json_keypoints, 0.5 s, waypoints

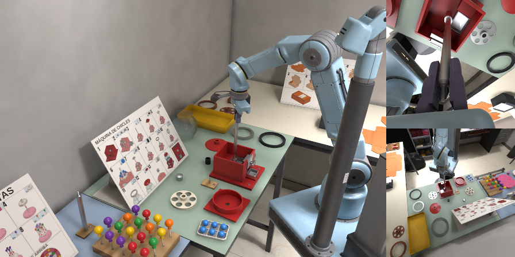R 438 218 260, 0 0 -100, 99 -16 0, 13. Base. Camera -616 843 918, 80 -33 -50, -38 -92 0
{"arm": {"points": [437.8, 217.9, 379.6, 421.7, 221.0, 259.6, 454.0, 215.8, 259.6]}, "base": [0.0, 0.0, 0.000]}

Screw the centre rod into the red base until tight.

{"arm": {"points": [435.1, 214.2, 379.5, 430.4, 223.0, 259.5, 440.7, 205.9, 259.5]}}
